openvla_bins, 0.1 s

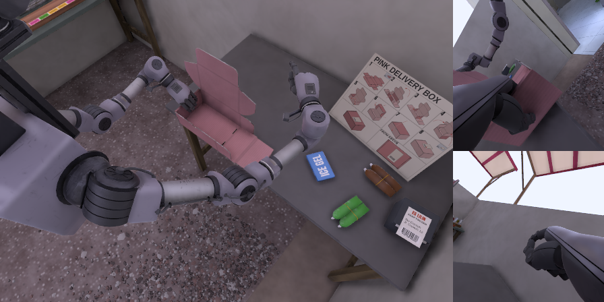R 243 -254 953, -9 -36 93, -2 -93 -37, 0, tips 33 78 94, 26 110 121, 5 40 64, -11 37 58, -27 36 54. L -170 -197 1185, 38 39 84, -60 -58 54, 4, tips 16 -41 122, 22 -60 125, 5 -59 125, -12 -57 121, -30 -57 109. Base. Camera 1810, -6 -47 -88

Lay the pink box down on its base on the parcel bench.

128 128 128 128 128 128 0 128 128 128 128 128 128 128 128 128 128 128 128 128 128 128 128 128 128 128 128 128 0 128 128 128 128 128 128 128 128 128 128 128 128 128 128 128 128 127 128
